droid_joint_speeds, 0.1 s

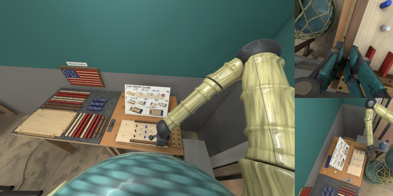R joints 110 15 39 138 -114 -45 31, 400 -36 950, 0 0 -100, 100 5 0, 13. Torso joints 835. Base. Camera 130 12 1685, 69 11 -72, 16 -99 0

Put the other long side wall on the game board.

[0.00, -0.07, 0.03, -0.13, 0.13, 0.05, -0.10, 1.00, 0.000, 0.000, 0.000, 0.00]
